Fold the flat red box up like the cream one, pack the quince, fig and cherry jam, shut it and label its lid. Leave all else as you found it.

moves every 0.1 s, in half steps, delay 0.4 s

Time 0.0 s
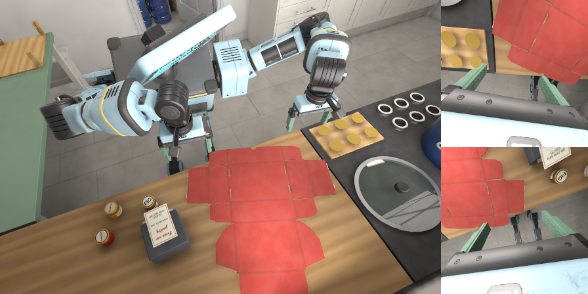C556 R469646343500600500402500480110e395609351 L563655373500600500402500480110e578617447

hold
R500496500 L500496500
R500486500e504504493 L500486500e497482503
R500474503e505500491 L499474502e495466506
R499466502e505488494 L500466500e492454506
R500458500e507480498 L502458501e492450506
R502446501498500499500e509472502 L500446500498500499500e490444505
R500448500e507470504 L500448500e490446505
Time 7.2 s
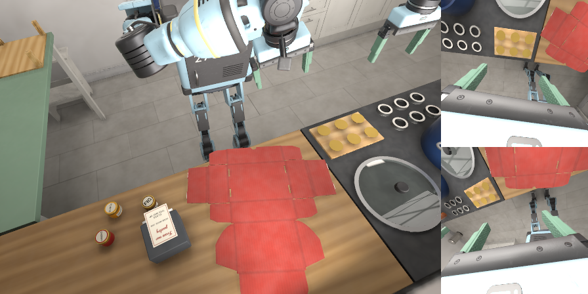C556 R536602372523595520405526485110e453578371 L616608397500600500403500475110e618559474

R552472547546520474500e495522490
R551464545552522476500e495526490
R548456539555524479500e494522492
R545450531561528482500e489524491
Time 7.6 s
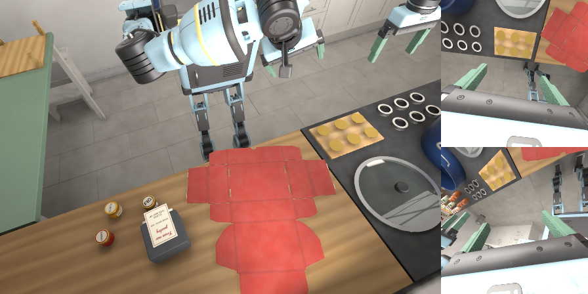C556 R547600382543581540411544505110e452581370 L616608397500600500403500475110e618559474

R544444520564530484500e491524492
R542442507567530487500e494526492
R538440493571530488500e491528492
R534446479574530490500e491528492
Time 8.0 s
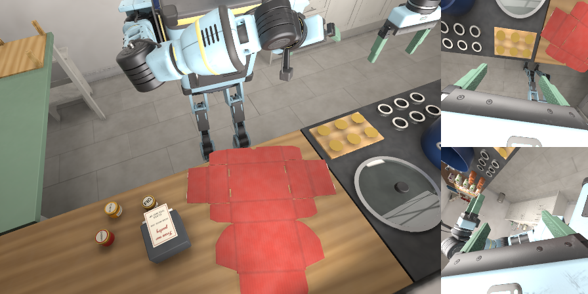C556 R558592391563552558423549540110e451585368 L616608397500600500403500475110e618559474

R530450465578532496500e492528493
R526462451579534500500e491530492
R524472439581534501500e490528494
R520492428582534503500e491530495
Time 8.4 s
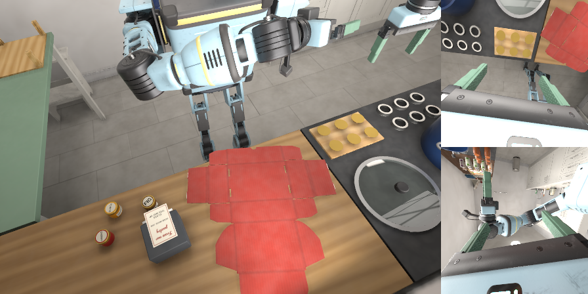C556 R566579392580514558440524576110e449591366 L616608397500600500403500475110e618559474

R516506421583534505500
R511526414582534510500
R505542412580532511500
R498558411582534513500
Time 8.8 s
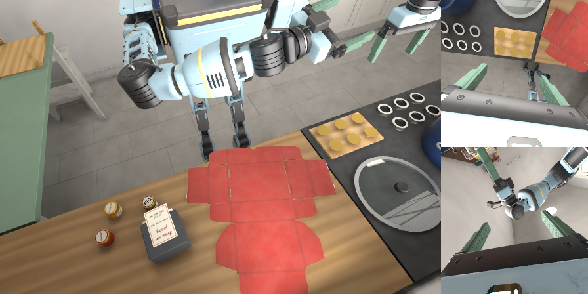C556 R572571380592485536461471588110e447596365 L616608397500600500403500475110e618560474

R490578414582536515500e490530496
R481594415581536517500e487530497
R470610418581536520500e484528497
R459622422582538521500
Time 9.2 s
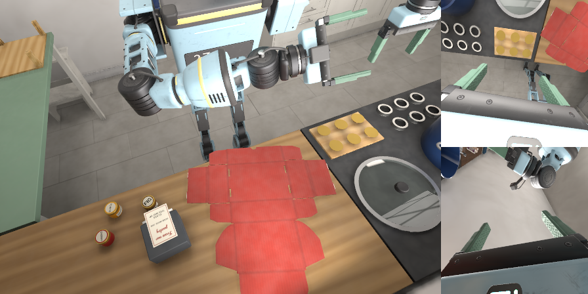C556 R574579361598482500485420559110e445602364 L616608397500600500403500475110e618559474

R447630430581540523500
R435638438580542524500
R426636451578542523500
R421630463572540520500
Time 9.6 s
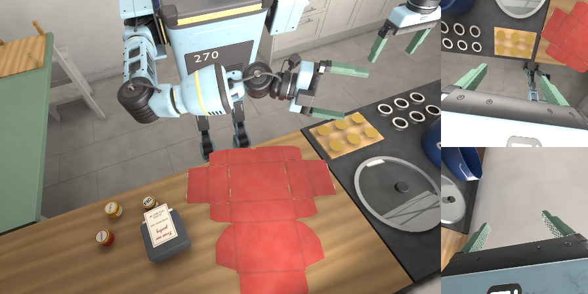C556 R569601343595507468507400501110e442609363 L616608397500600500403500475110e618559474

R419620475567540521500e473518500
R420606486562536520500e476512500
R422594496558534519500e476514500
R426584502551532518500e477516502
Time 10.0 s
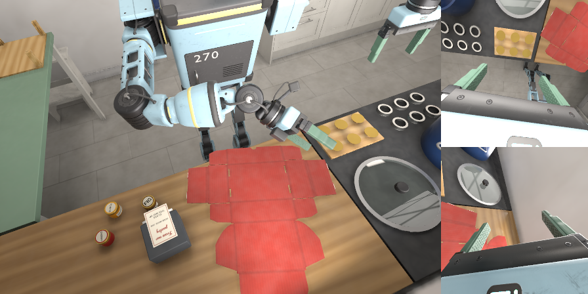C556 R554631331578546457513421440110e437615363 L616608397500600500403500475110e618559474

R432572508547528517500e479514503
R439560513542524513500e482512503
R446550514536522513500
R454540513531518511500
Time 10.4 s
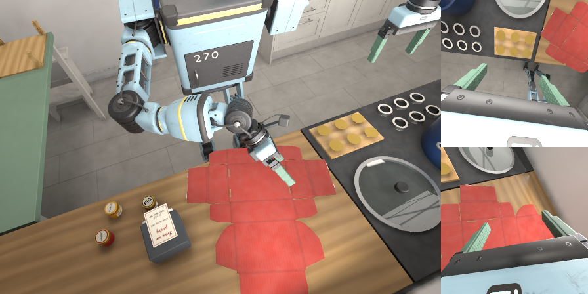C556 R537653328558574466501457410110e431620363 L616608397500600500403500475110e618559474

R461532514526516509500
R468524512520512507500
R479516509515508505500
R486512507509506505500
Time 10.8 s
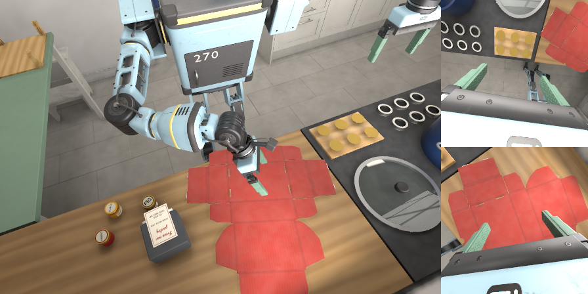C556 R524666331545587481487486402110e426622364 L616608397500600500403500475110e618559474

R495506503505504504500
hold
R500500500
hold
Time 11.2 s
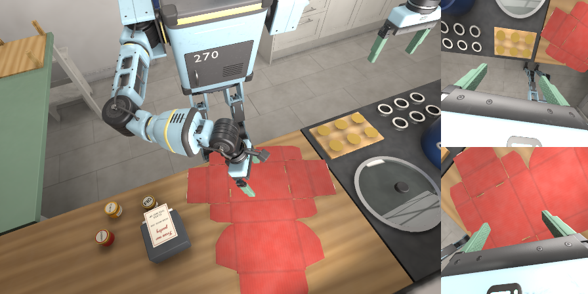C556 R517671333539592490479499402110e424625364 L616608397500600500403500475110e618559474

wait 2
L503502503500498500500
L509506508500496500500
L514510515502494501500
L520516520500490503500
L524520524500486503500
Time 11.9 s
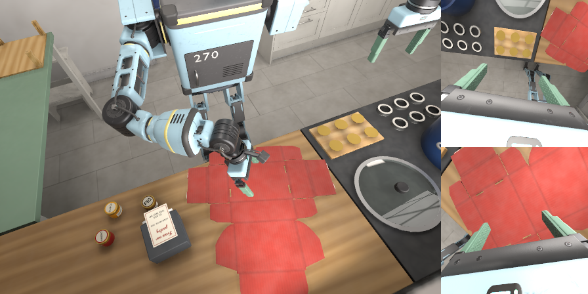C556 R517671334538592491477500403110e424625364 L616608397500600500403500475110e618559474

L528526529500484503500
L528534535502482504500
L525542538502480507500
L525550538502480507500
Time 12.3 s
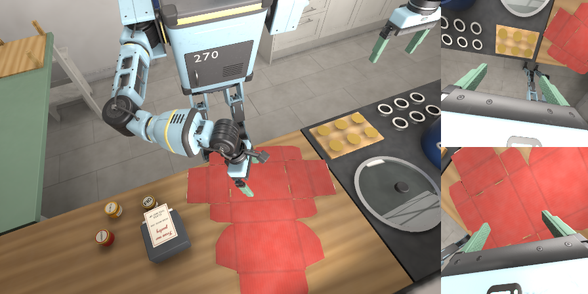C556 R517671334538592491477500403110e424625364 L618611399499600500405499470110e620562477

L520558538503480508500e518552534
L511566536505480510500
L501572530504482511500
L490578523505482512500
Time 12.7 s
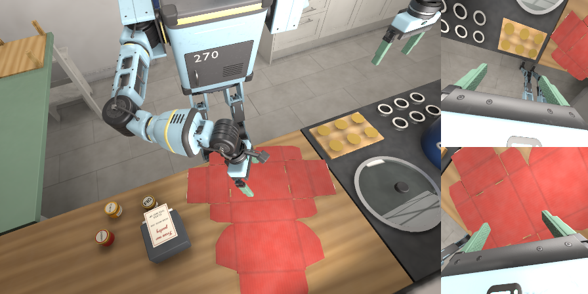C556 R517671334538592491477500403110e424625364 L624618407496600501410496457110e624570484

R500500500 L477584517505484512500e518588510
L462586507505488512500e516598500
L447586497504492514500e512596489
L434582488505496512500e506596478
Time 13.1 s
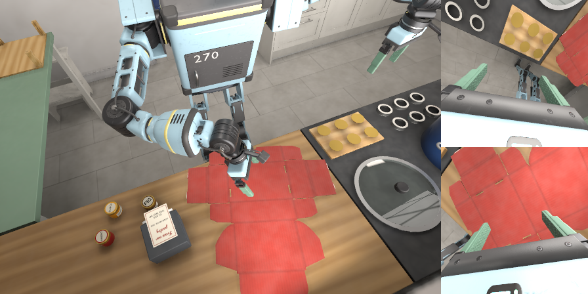C556 R517671334538592491477500403110e424625364 L627632415488599501418491444110e628583491

Re498498496 L419574477504500511500e502596464
L406568468504504511500e496592449
L399548460501508508500e490580438
L387550460500512506500e485578426
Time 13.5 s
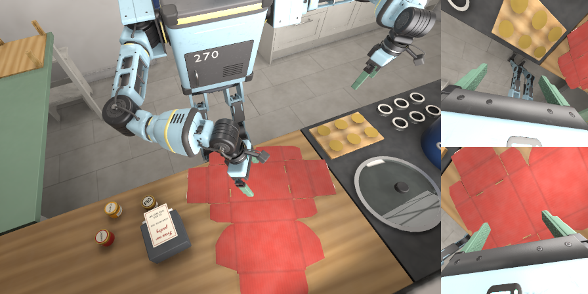C556 R517672334538592491477500403110e424624364 L620651416478597504425485435110e632603491

L382534459499514502500e480566419
L379520459496516499500e474556411
L378510460494518498500e469544407
L377504468493520496500e465532403
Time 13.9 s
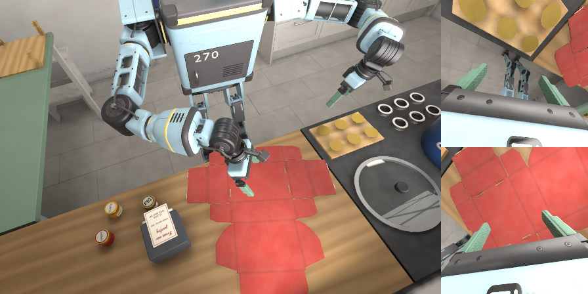C556 R517671334538592491477499403110e424624364 L600666410470595507425481437110e631624481

L379496472490522494500e462520401
L386490478487520491500e459510404
L393486486485520490500e454500407
L400484493484522488500e453490411
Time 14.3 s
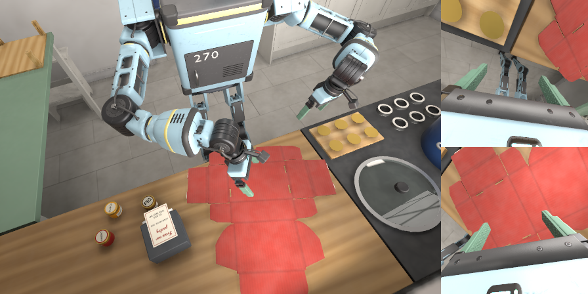C556 R517671334538592491477500403110e424624364 L574672400472596508418481447110e625636461

L409482498482522487500e450482417
L421484503482518487500e452478424
L429484505482518487500e453472432
L437488509484518488500e453472438
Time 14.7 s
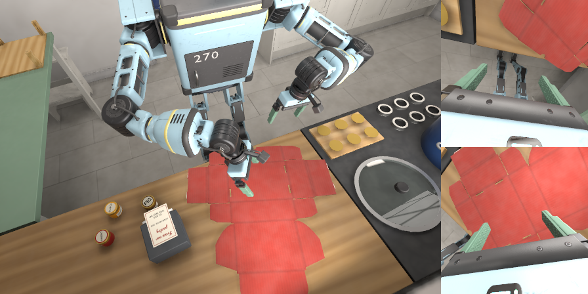C556 R517671334538592491477500403110e424624364 L548670395480598504409483462110e616639439

L447488509482516490500e457468446
L455492512485514490500e460472455
L465490510487512491500e462472462
L471492509488510492500e468474470
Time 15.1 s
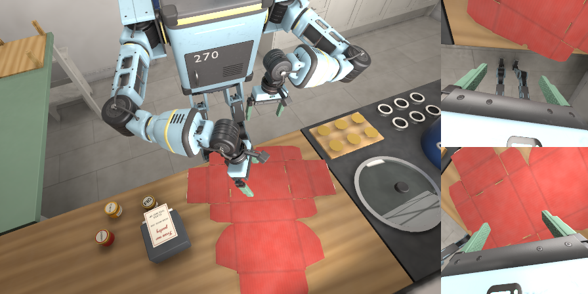C556 R517672334538592491477500403110e424624364 L530667395491599493403489479110e605634421

L477496509490508494500e471478475
L482496506491506495500e479480482
L489500504493504496500e485488487
L493498502497504497500e491492492
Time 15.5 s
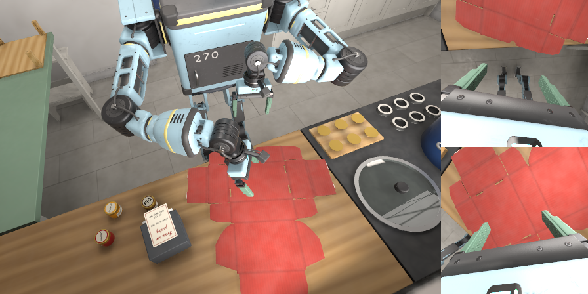C556 R517671334538592491477499403110e424624364 L520664397498598481401496490110e596627411

hold
L499500502
hold
L500500500
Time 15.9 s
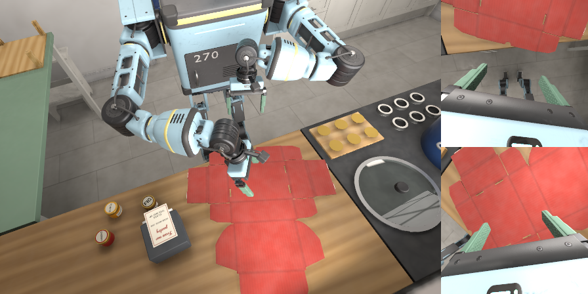C556 R517671334538592491477500403110e424624364 L516664398501597474400500495110e591623406

R500500500500500500460 L500500500500500500460
R504516495501500498460 L500500500500500500460
R512540489500500497460 L500500500500500500460
R519568484500498497473 L500508500499500502469e503494500
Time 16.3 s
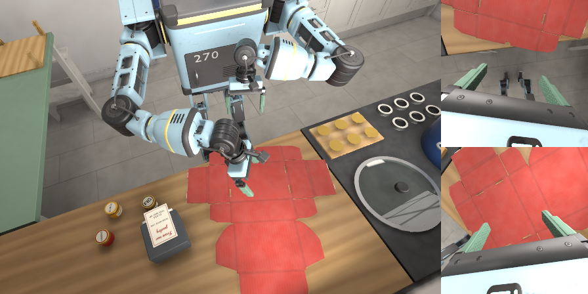C556 R517671334538592491477500403110e424624364 L515664398501597474400500496110e590623406

R522586477498498496500 L501522498497500500500e506486500
R522588477498500496500 L503536497496500499500e506494502
R521574481 L501546496494500500500e503512505
R518558489500500497500 L500554497493500502500e503528508
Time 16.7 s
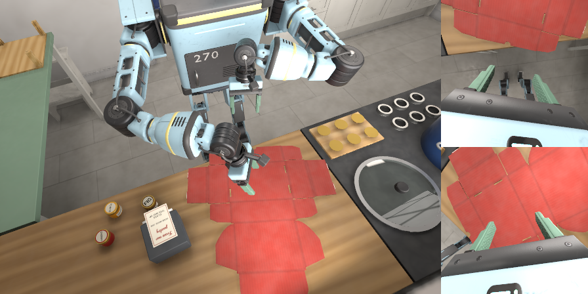C556 R518676333539592491477500403077e425626364 L515663398501597474400500497073e590623406

R515544495 L501554498492500501500e502532510
R498526511 L500552497493500499500
R476522537 L500554497494500500500
R459522557 L501554496494500500500
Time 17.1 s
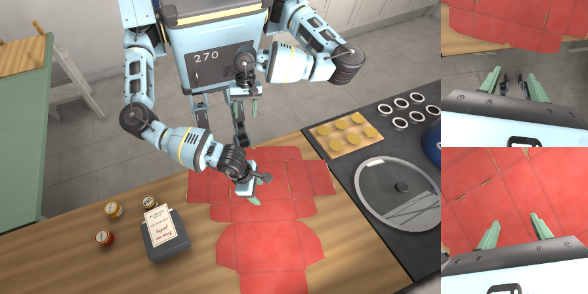C556 R523694328541591491478500402064e432635367 L515671398501596471400500496056e591623406

R451522563 L500552497493500499500
R460522550 L498552496492500501500
R475522529 L500552494492500501500
R488522514 L501546496494500500500
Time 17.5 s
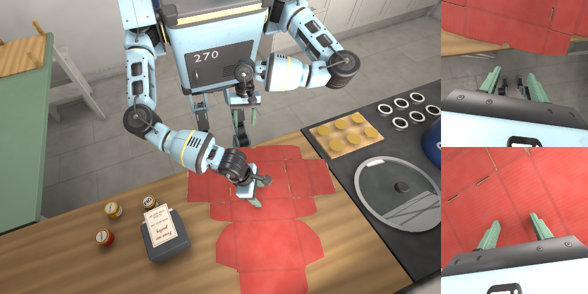C556 R523697330543590490478500402064e431638368 L516683397501594466400500496056e591630409

L500538497496500502500
L500524497497500500500
hold
hold
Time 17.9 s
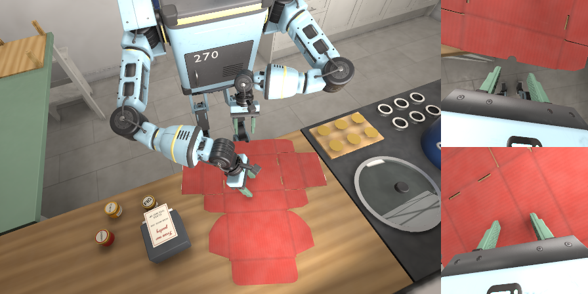C556 R517697338544589490478500403064e421639369 L516695396502592461400500496056e591637412

hold
hold
hold
hold
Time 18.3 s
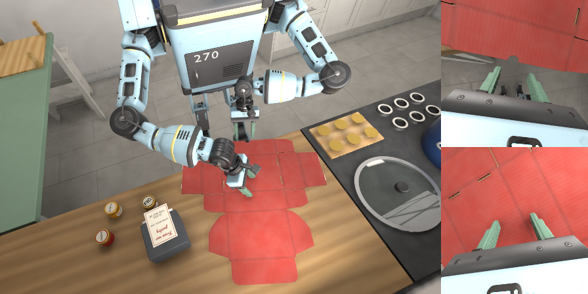C556 R517697338544589490478500403064e421639369 L516701396501591459400500496056e591641413

hold
L508514478
L516524463
L514508472
L505482488
L499464492
L500456484
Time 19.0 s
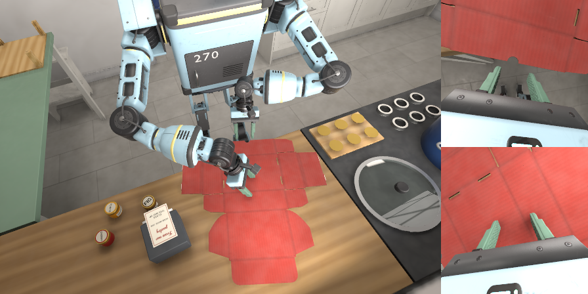C556 R517697339544589490478500402064e421639369 L516702394501591459400500496056e592641414

L502446467
L502442449
L502450430e499456483
L502468422496500499500e496464483
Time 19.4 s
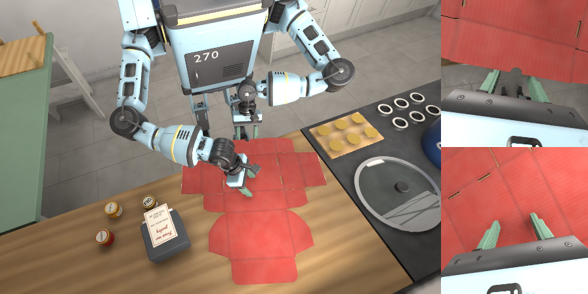C556 R517697339543589490478500402064e421639369 L518700391501592460400500496056e593639414

L503488418490500499500e494482489
L501506419484502500500e492498493
L502522428480502499500e491510498
L503532442482500500500
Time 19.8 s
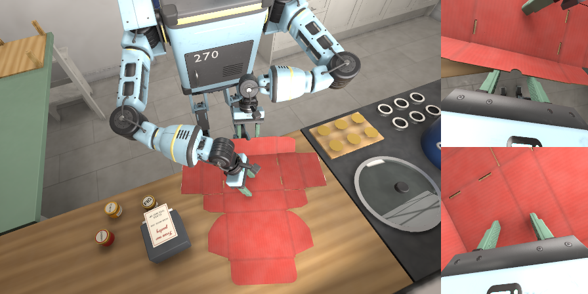C556 R516697339543590490478500403063e421639369 L519688382501592460400500496056e594631411

L500522466489500501500
L501504487
L500482518508502499500
L503456548521502503500
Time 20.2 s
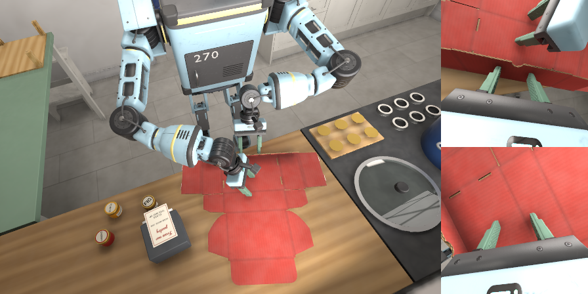C556 R516697339543590490478500403063e421639369 L519689366502587451400500496056e592630409

L513436559526506512500e544458517
R492516506 L530428545528508519500
R482494508 L545440494527508524500
R470466513502498504500e470476492 L555462442524508524500
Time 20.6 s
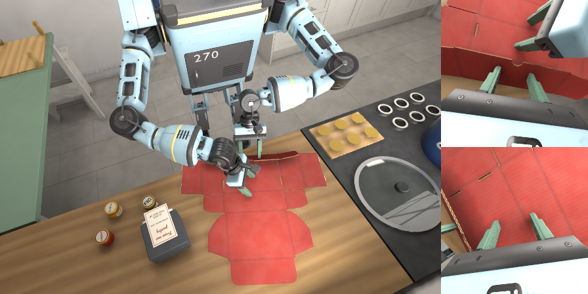C556 R516697339543590490478500403063e421639369 L519689365503586450400500495056e592630409

R465428522500494503500e458458490 L557478409521506521500
R462414544500488506500e456454493 L555488400518504519500
R471428573502480507500e467462495 L555494397515504516500
R483450599502474510500 L552498400515504513500
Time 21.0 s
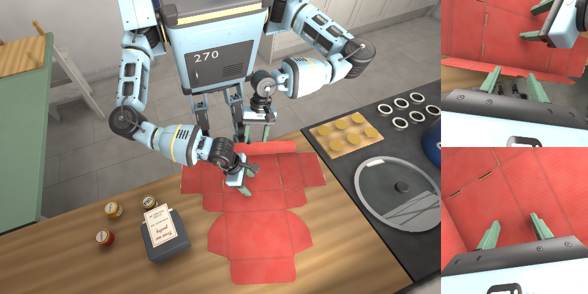C556 R515697340542590491478500402064e419639369 L525676372489594468401488499056e603622415

R488464611502472510500 L546498413514502512500
R492476613502474510500 L536498434509502511500
R503512598502484507500 L520502465
R514544573 L506502490502500501500
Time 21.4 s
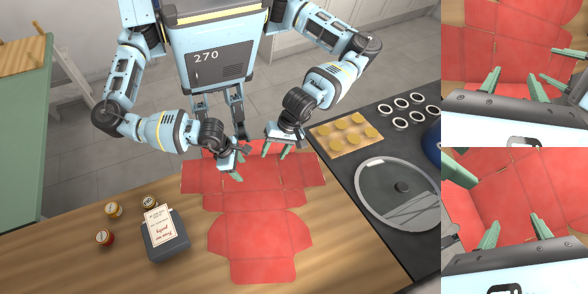C556 R508681349540591494487500401064e410630367 L538672352474595482404473500056e605620417

R522560532
R524560494e520524504
R517544475
R509524474
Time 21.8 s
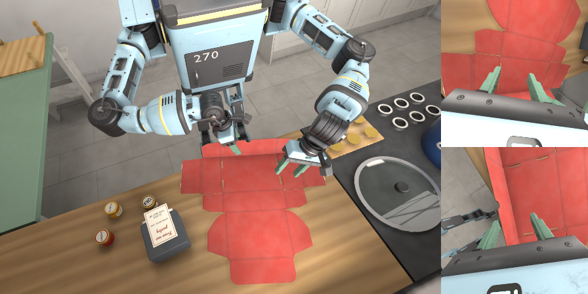C556 R506677372535594501504500400064e411629367 L545671337466593490406465500056e599620411

R505510485
hold
hold
hold
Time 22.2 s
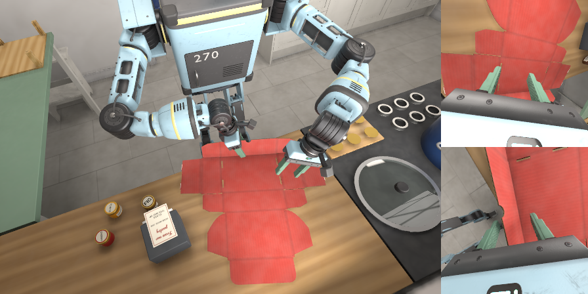C556 R511689373534594502504500400064e415635368 L546671337465593490406465499056e599620411

hold
L500502500
L500504500
hold
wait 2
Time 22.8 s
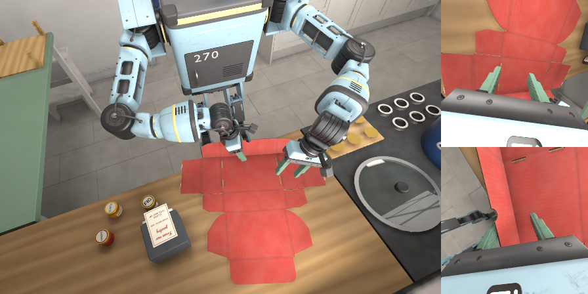C556 R511690372534594502504500400064e416635368 L545671337466593490406465499056e599620411

R500500500500500500460
R500500500500500500460
R498500499500500500460
R498502499500500500460
R500502500500500500473
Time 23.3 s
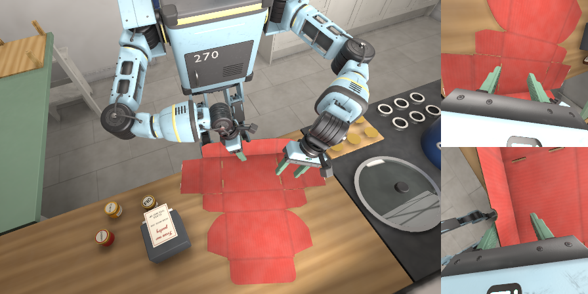C556 R511690372534594502504500400064e416635368 L545672337466593490406465499056e599621411

hold
hold
hold
R500504500500492500500 L506500505500496500500
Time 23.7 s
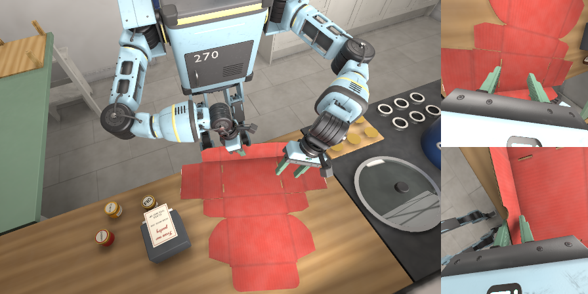C556 R511690371534594501504500400014e416635368 L545672337466593490406465499056e599621411

R500504500500482500500 L514500512500488500500
R500504497500474500500 L532504515502484501500
R500504497502470501500 L555508510503482508500
R500504497503476500500 L572512502507482514500
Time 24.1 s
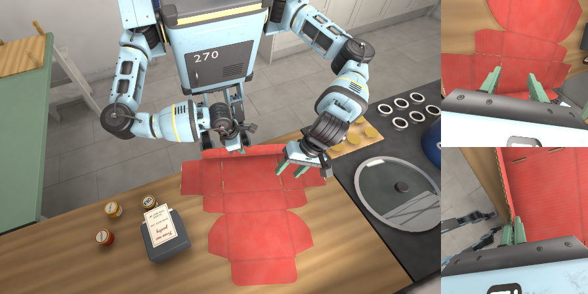C556 R511690371534594501505500400002e416635368 L545672338466593490406465499056e599621411

R500504500500488500500 L582516497507486517500
R498500499501496496500 L577528493505490515500e517512520
R496494499503498487500 L567542490505492512500
R493488499506498478500 L545562488
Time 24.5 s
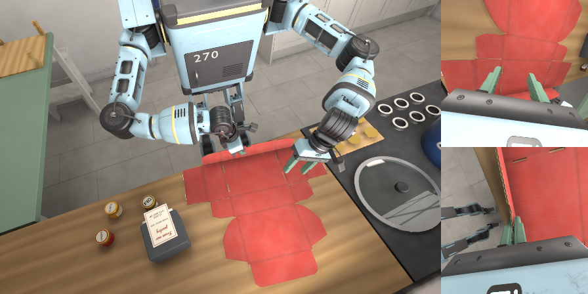C556 R511690371533594508523500403002e416634367 L554673340464592487408462486056e605622416

R491486498506500478500 L511580491502498501500
R494490498506500481500 L481568491
R497496500 L460534492
R502506501501500498500 L452494488500500497500
